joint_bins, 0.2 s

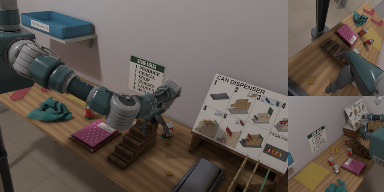R joints 56 60 -61 78 89 -91 -96, 496 -382 177, 6 -36 -93, -35 86 -36, 96, tips 15 -12 123, 24 106 124, 6 106 125, -10 40 66, -21 39 60. Torso joints 829. Base. Camera -225 -981 861, 63 62 -47, 73 -68 10

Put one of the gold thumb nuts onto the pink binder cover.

128 128 128 129 128 128 128 255 128 128 128 128 128 128 128 128 128 128 128 128 128 128 128 128 130 122 128
